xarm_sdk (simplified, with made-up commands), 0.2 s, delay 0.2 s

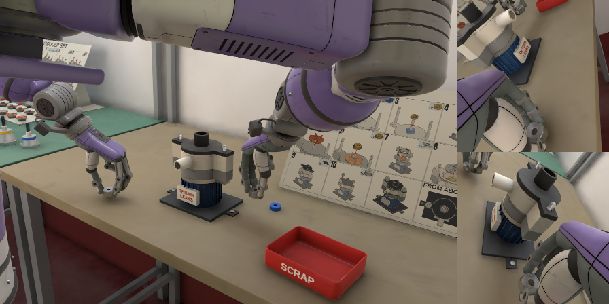R 459 -147 81, -1 0 -100, 48 88 -1, 17, tips 15 30 124, 24 63 125, 5 62 125, -11 43 56. L 350 173 27, 0 0 -100, -57 82 0, 17, tips 14 -29 124, 24 -60 126, 7 -63 125, -11 -43 55. Base. Camera -167 -525 416, 77 55 -33, 59 -81 3
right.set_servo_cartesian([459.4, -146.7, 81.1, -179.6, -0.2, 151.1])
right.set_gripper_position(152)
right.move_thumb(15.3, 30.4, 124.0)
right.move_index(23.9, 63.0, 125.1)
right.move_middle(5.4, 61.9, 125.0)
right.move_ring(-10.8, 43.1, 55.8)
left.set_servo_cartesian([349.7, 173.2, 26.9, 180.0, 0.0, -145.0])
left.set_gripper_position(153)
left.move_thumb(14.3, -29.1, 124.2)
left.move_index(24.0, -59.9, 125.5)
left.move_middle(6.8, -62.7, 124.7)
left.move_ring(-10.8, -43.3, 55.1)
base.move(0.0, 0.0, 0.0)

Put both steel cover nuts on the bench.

right.set_servo_cartesian([458.1, -148.0, 39.7, -179.7, 0.1, 122.4])
right.set_gripper_position(22)
right.move_thumb(15.4, 45.3, 119.3)
right.move_index(22.6, 56.8, 123.2)
right.move_middle(5.5, 53.4, 121.6)
right.move_ring(-10.8, 43.1, 55.7)
left.set_servo_cartesian([349.7, 173.2, 16.7, 180.0, -0.1, -145.7])
left.set_gripper_position(20)
left.move_thumb(16.4, -41.2, 121.1)
left.move_index(22.9, -53.0, 123.6)
left.move_middle(6.1, -57.3, 122.6)
left.move_ring(-10.3, -42.9, 55.5)
